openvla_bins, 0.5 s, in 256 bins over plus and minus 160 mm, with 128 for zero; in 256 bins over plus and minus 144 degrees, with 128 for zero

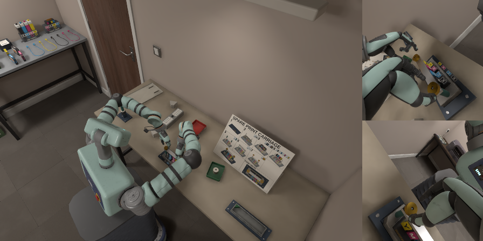R -5 229 1404, 1 67 74, -48 65 -58, 21, tips 13 16 105, 13 62 105, 5 37 62. L -97 160 1466, 1 67 74, -71 -51 48, 21, tips 13 -16 104, 13 -63 105, 5 -36 62. Base. Camera 1314, -1 -67 -74

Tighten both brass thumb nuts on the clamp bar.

128 138 138 128 128 128 68 128 128 128 128 128 128 128 128 128 129 138 137 128 128 128 66 128 128 128 128 128 128 128 128 128 128 128 128
